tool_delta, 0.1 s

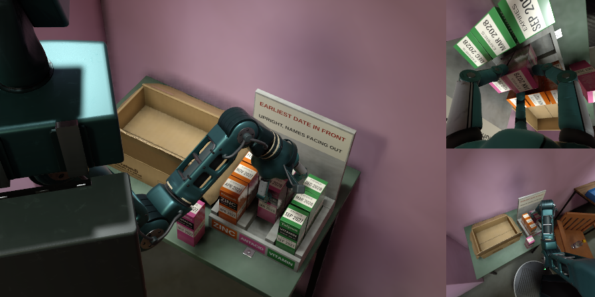R 146 1060 813, 10 98 16, -100 10 2, 50, tips 0 -34 152, 27 16 152, -30 17 152. Camera 2002, 2 76 65, 100 -3 0

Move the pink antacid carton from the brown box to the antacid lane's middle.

R500500509500500500485t500510497i491494497m512488495
